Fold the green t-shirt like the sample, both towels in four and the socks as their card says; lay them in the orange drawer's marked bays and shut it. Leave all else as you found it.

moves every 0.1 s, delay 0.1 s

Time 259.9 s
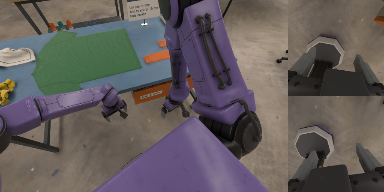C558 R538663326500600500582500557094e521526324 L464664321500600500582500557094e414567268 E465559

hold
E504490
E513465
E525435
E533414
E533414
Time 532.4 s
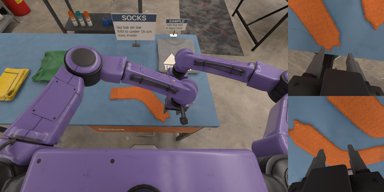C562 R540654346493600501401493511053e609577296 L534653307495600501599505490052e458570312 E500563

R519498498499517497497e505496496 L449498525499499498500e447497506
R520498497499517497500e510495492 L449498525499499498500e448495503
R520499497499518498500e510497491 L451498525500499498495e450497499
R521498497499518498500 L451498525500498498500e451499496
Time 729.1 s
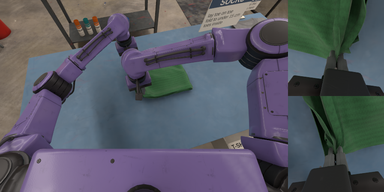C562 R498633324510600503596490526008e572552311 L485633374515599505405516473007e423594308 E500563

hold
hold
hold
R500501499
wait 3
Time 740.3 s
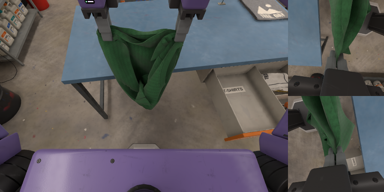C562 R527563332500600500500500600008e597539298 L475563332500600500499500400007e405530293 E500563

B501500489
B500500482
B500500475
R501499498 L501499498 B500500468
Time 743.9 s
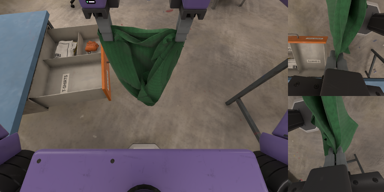C562 R527563332500600500501500600007e597539297 L476563332500600500500500400007e405530292 E500563

R499500499 B500500476
B500500482
R498500500 L498499499 B500500489
hold
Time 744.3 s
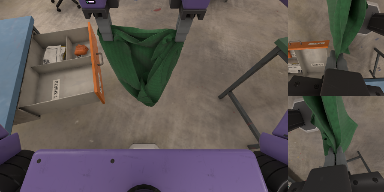C562 R527563332500600500501500600007e597539297 L475563332500600500500500400007e405530292 E500563

B503500499
B509500500
R500500500500499500500 B516500500
B523500500
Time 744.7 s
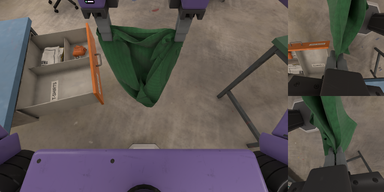C562 R527563332500600500501500600007e597539298 L475563332500600500500500400007e405530293 E500563

B529500500
R500500502 B535500501
B541500501
B547500500
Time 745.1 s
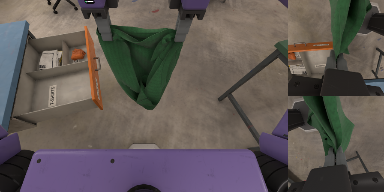C562 R527563332500600500500500600007e597539297 L475563332500600500500500400007e405530292 E500563

B553500500
B558500500
B562500500
B565500500
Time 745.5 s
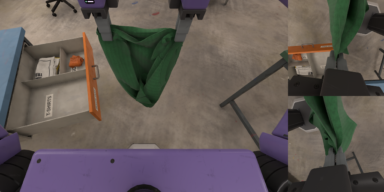C562 R527563332500600500500500600007e597539297 L475563332500600500500500400007e405530292 E500563

B569500500
L500500500 B572500500
B574500499
B575500499
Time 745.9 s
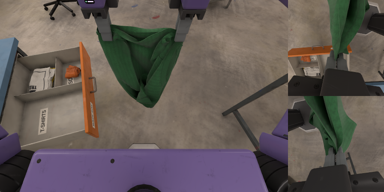C562 R527563332500600500500500600007e597539297 L475563332500600500500500400007e405530292 E500563

B577500500
B577500500
B577500500
B576500500
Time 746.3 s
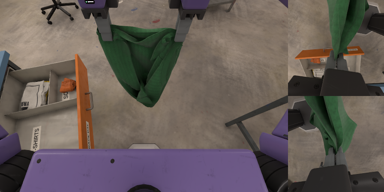C562 R527563332500600500500500600007e597539297 L475563332500600500500500400007e405530292 E500563

B575500500
B572500500
B570500499
B567500500
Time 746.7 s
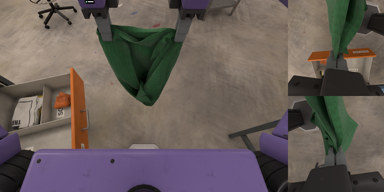C563 R527563331500600500500500600007e597539296 L475563332500600500500500400007e405530291 E500563

B563500500
B558500500
B554500499
B549500500
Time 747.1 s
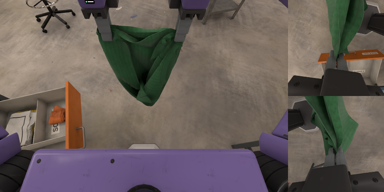C563 R527564331500600500500500600007e597539296 L475563332500600500500500400007e405530291 E500563

B544500500
B537500500
B531500500
B525500500
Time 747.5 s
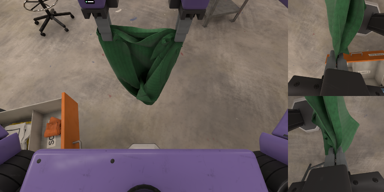C563 R527564331500600500500500600007e597539296 L475563332500600500500500400007e405530291 E500563

B519500500
B511500500
hold
B501500503
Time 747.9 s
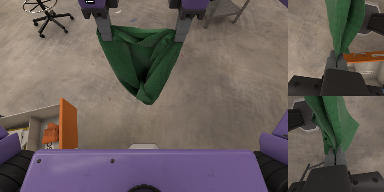C563 R527564331500600500500500600007e597539296 L475563332500600499500499400007e405530291 E500563

B501500508
B501500515
B502500521
B503500527
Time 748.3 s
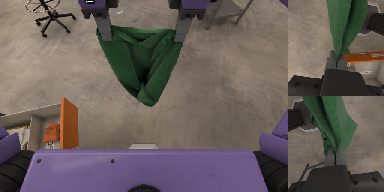C562 R527563332500600500500500600007e597539297 L475563332500600500500500400007e405530292 E500563

B503500533
R499499500 B503500539
L499499499 B504500545
B505500550
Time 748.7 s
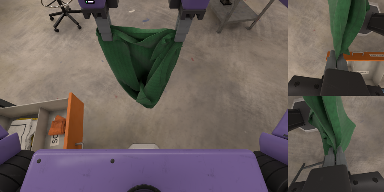C562 R527563332500600500500500600007e597539297 L475563332500600500500500400007e405530292 E500563

B505500555
L499500500 B505500560
R499500499 L499500499500499500500 B506500565
B507500569
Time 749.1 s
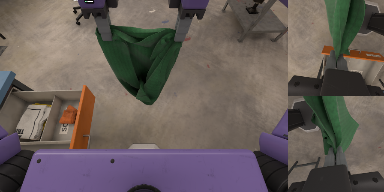C563 R527563332500600500500500600007e597539297 L475563332500600500499500400007e405530291 E500563

B507500573
B507500577
B507500580
B508500582
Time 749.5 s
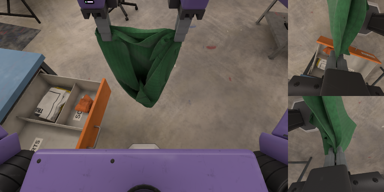C563 R526564332500600500500500600007e597539297 L475563332500600500500500400007e405530291 E500563

L499499499 B508500585
R499499500 B508500587
B508500589
B508500590
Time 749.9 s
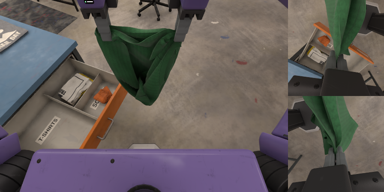C562 R526563332500600500500500600007e597539297 L475563332500600500500500400007e404530291 E500563

B509500592
B509500592
B509500592
B508500591
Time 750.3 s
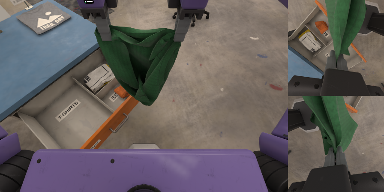C562 R526563332500600500500500600007e597539297 L475563332500600500500500400007e405530291 E500563

B508501590
B508500588
B509500586
B508500584
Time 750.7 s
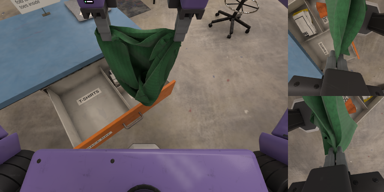C562 R526563332500600500500500600007e597539297 L475563332500600500500500400007e405530291 E500563

B508500582
B507500578
B507500574
B507500571
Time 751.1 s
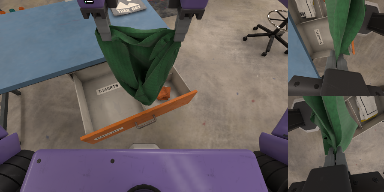C563 R526563332500600500500500600007e597539297 L475563332500600500500500400007e405530291 E500563

R501499499 B507500566
L501500500 B506500561
B505500556
B505500551
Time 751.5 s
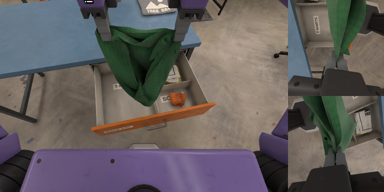C563 R526563332500600500500500600007e597539297 L475563332500600500500500400007e405530291 E500563

B505500545
R501500499 B504500539
L501500500 B503500533
B503500527
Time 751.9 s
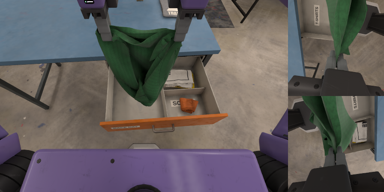C562 R527563332500600500500500600007e597539297 L475563332500600500500500400007e405530291 E500563

B503500521
B502500515
R501500500 L501500500 B501500508
hold
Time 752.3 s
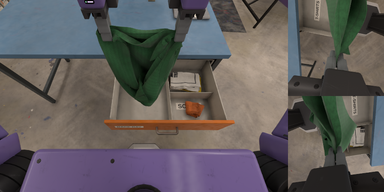C562 R527563332500600500500500600007e597539297 L475563332500600500500500400007e405530292 E500563

hold
B500500500
hold
hold
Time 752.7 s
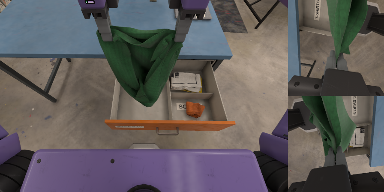C562 R527563332500600500500500600007e597539297 L475563332500600500500500400007e405530292 E500563

hold
hold
hold
hold
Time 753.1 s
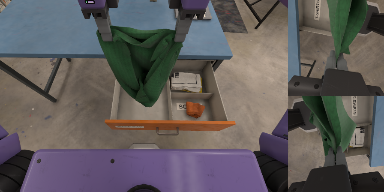C562 R527564332500600500500500600007e597539297 L475563332500600500500500400007e405530292 E500563

hold
hold
hold
hold
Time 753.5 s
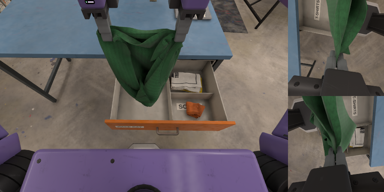C562 R527563332500600500500500600007e597539297 L475563332500600500500500400007e405530292 E500563

hold
hold
hold
hold
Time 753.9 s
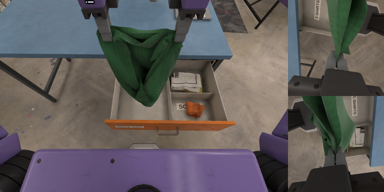C562 R527563332500600500500500600007e597539297 L475563332500600500500500400007e405530292 E500563

hold
hold
hold
hold
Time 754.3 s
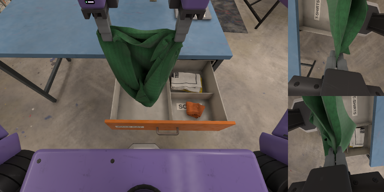C562 R527563332500600500500500600007e597539297 L475563332500600500500500400007e405530292 E500563

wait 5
B499500500
B493500500
B482500500
B469500499
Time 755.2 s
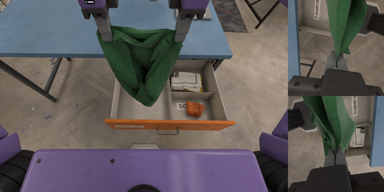C563 R527564331500600500500500600007e597539296 L475564332500600499500499400007e405530291 E500563

B458500498
B448500498
B441500499
B435500499
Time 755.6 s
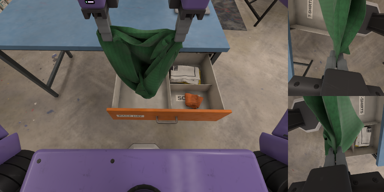C563 R527564332500600500500500600007e597539300 L475563332500600500500500400007e405530295 E500563

B432500499
B432500500
B434500500
B438500500
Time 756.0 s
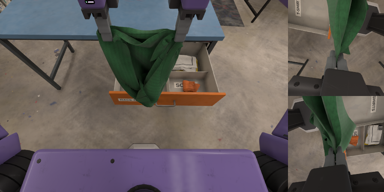C562 R527563332500600500500500600007e597539300 L475563332500600500500500400007e405530295 E500563

B445500500
B455500500
B465500500
B477500500
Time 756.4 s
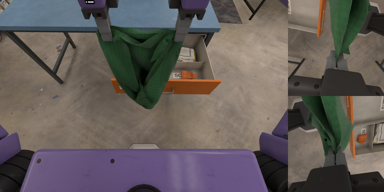C562 R527563332500600501500499600007e597539300 L475563332500600500500500400007e405530295 E500563

B489500501
hold
hold
hold
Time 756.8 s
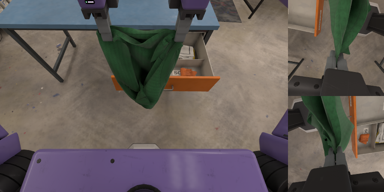C562 R527563332500600500500500600007e597539297 L475563332500600500500500400007e405530292 E500563

hold
hold
hold
hold
